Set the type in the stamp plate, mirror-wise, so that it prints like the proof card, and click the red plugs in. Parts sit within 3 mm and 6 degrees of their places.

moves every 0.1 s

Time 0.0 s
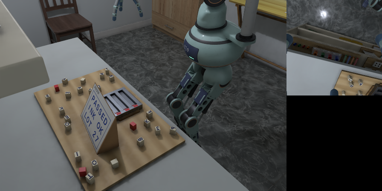C539 R480600545500600500538500407142t500418647i571541647m429541647e550487544

hold
R500498500
R500496500500501500500
R498495499500507501500
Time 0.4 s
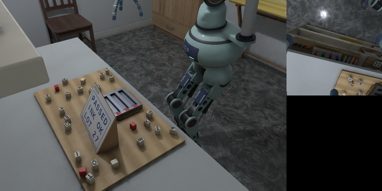C539 R480599545500600500537500407142t500418647i571541647m429541647e551487544

R496495497499515502500
R495495496498523503500
R493497495497531504500
R491498493496537504500
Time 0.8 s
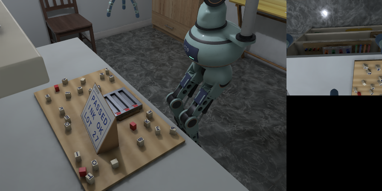C539 R477597543495600498497497400142t500418647i571541647m429541647e552487543

R489499492495543504500
R489499492493545504500
R489499492492546504500
R489500492491546504500
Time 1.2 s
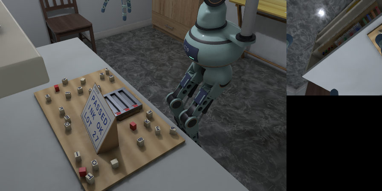C539 R472597539486599494435486426142t500418647i571541647m429541647e552487543

R489500492490546504500
R490500492489545503500
R490500492488545502500
R489501492487545502500
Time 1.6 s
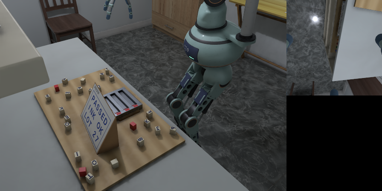C539 R467597535477597491404476487142t500418647i571541647m429541647e552487543

R488501492486544502500
R489501492484544502500
R490501493483543501500
R489501493483543500500
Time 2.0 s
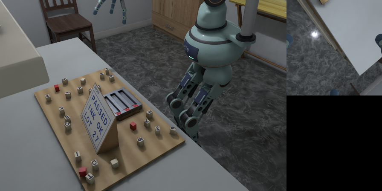C539 R462597532468594486419480555142t500418647i571541647m429541647e552487542

R489501492482543500500
R490502492481541500500
R490502492481539499500
R490501493482536499500
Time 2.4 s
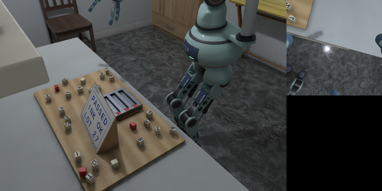C539 R457598528460590483468503595142t500418647i571541647m429541647e550488542

R492501494484531499500
R494502495486525499500
R495503496488520500500
R496504498492513500500
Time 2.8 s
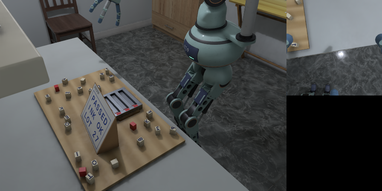C539 R454599526454587481503522597142t500418647i571541647m429541647e549488541

R498504499496507500500
R499503499498503500500
hold
hold
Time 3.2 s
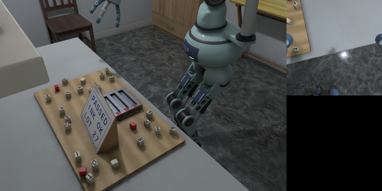C539 R453600526454587481507525596142t500418647i571541647m429541647e548489541

hold
B502502501
B507506505
B513512509
B520518514
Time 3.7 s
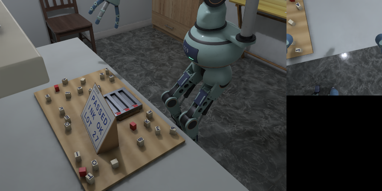C539 R452600521454586480506525597142t500418647i571541647m429541647e546489538

B526524518
B530528521
B534532523
B537534525
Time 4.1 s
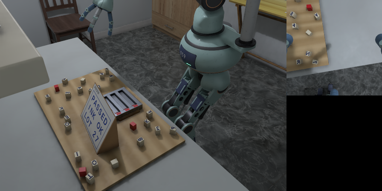C539 R447600497455586477500525597142t500418647i571541647m429541647e539489519

B539535527
B538535527
B537535526
B535533524
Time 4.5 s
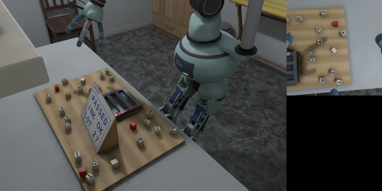C539 R441600465457587474492525596142t500418647i571541647m429541647e532489495

B532530522
B529526520
B523521516
B518516512
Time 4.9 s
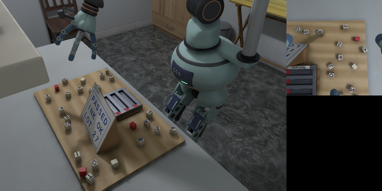C539 R439600442459587472486525596142t500418647i571541647m429541647e528489476

B511510508
hold
hold
hold
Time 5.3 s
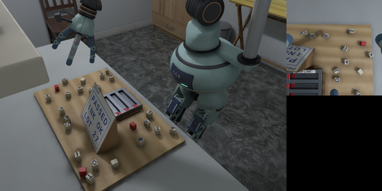C539 R439600435459587471484525596142t500418647i571541647m429541647e527489472

hold
hold
hold
hold
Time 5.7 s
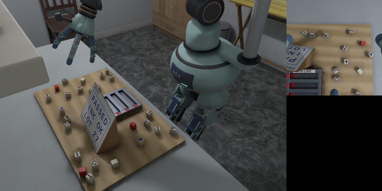C539 R439600435459587471484525596142t500418647i571541647m429541647e527489472

R505498494
R510496485
R517495476
R522493468
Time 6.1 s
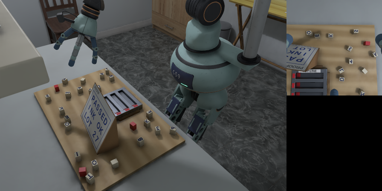C539 R443598429459587471484525596142t500418647i571541647m429541647e530488471

R528490459
R533489453
R533489454
R528491460
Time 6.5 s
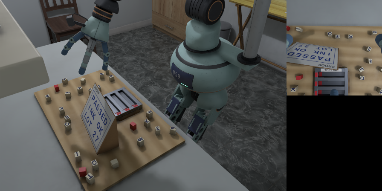C539 R457594411459587471484524596142t500418647i571541647m429541647e537486468

R523492467499500499500
R518494474
R513496481
R509498488
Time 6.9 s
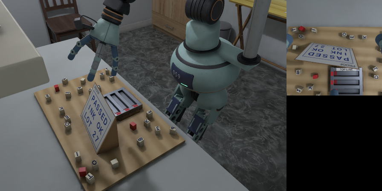C539 R465591399459587471485525596142t500418647i571541647m429541647e540485466

R504499494
hold
R500500500
hold
hold
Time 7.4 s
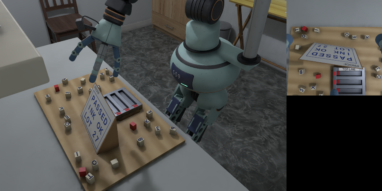C539 R466591397460587471485525596142t500418647i571541647m429541647e540485466

B500503500
B500507500
B500513500
B500519500
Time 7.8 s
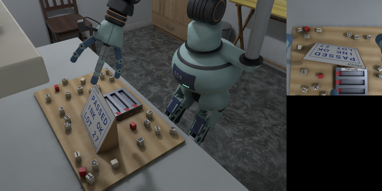C539 R468591394460587471485525596142t500418647i571541647m429541647e542485464

B501523500
B501527500
B501531501
B501533501
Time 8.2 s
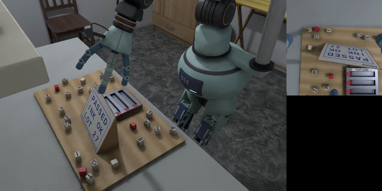C539 R475591383460587471484525596142t500418647i571541647m429541647e548485454

B501534500
B501535500
B501536500
B501536501
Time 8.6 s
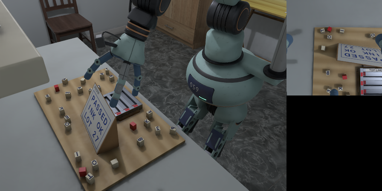C539 R483591372460587471484525596142t500418647i571541647m429541647e557485441

B501533501
B500530500
B500528500
B501524500
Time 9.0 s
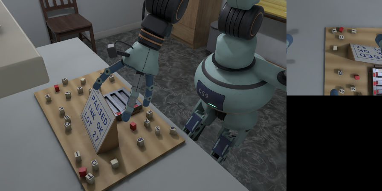C539 R492591359460587471484525596142t500418647i571541647m429541647e565485429

B501519500
B500514500
B500509500
hold
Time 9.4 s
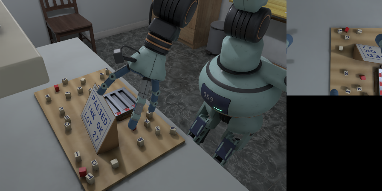C539 R495591355460587471484525596142t500418647i571541647m429541647e568485424

hold
hold
hold
hold
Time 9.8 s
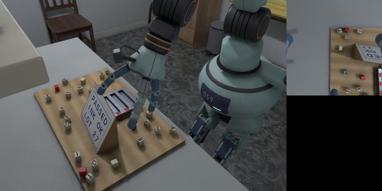C539 R495591355460587471484525595142t500418647i571541647m429541647e568485424

R500498501t500504500i496498500m504498500
R498496504500501500500t500512500i490494500m510494500
R495498513498504499500i490494500m510494500
R491502523497507498500t500510499i491495499m509495499
